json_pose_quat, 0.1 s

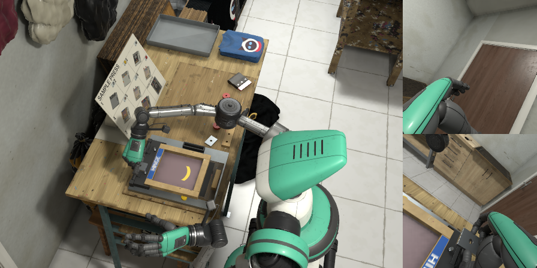R 622 -78 113, 1 -1 -100, 0 100 -1, 19, tips 17 23 107, 17 69 108, 6 45 63, -10 43 56, -22 42 51. L 450 325 457, 99 -12 -9, -15 -89 -44, 96, tips 15 12 123, 21 -106 124, 4 -106 125, -13 -107 122, -28 -104 102. Base. Camera 166 878 1640, 14 -61 -78, -96 -26 4
{"right": {"position": [0.622, -0.078, 0.113], "rotation": [0.003, 0.000, 1.000, -0.006], "gripper": 0.019, "thumb": [0.017, 0.023, 0.107], "index": [0.017, 0.069, 0.108], "middle": [0.006, 0.045, 0.063], "ring": [-0.010, 0.043, 0.056], "little": [-0.022, 0.042, 0.051]}, "left": {"position": [0.450, 0.325, 0.457], "rotation": [0.110, -0.707, 0.210, -0.666], "gripper": 0.096, "thumb": [0.015, 0.012, 0.123], "index": [0.021, -0.106, 0.124], "middle": [0.004, -0.106, 0.125], "ring": [-0.013, -0.107, 0.122], "little": [-0.028, -0.104, 0.102]}, "base": [0.000, 0.000, 0.000]}

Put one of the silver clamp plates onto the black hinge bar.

{"right": {"position": [0.619, -0.081, 0.103], "rotation": [0.003, 0.005, 1.000, -0.010], "gripper": 0.004, "thumb": [0.017, 0.028, 0.105], "index": [0.018, 0.062, 0.106], "middle": [0.006, 0.045, 0.062], "ring": [-0.010, 0.043, 0.055], "little": [-0.021, 0.041, 0.051]}, "left": {"position": [0.450, 0.326, 0.457]}}
